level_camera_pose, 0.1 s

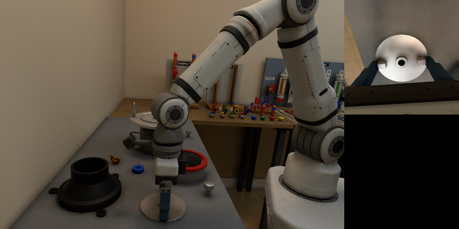R 1 336 473, 0 100 0, -4 0 100, 98. Camera 1175, 2 25 97, 100 -6 0
R500584368500600500496500600098

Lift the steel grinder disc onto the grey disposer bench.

R500585368500600500496500600109
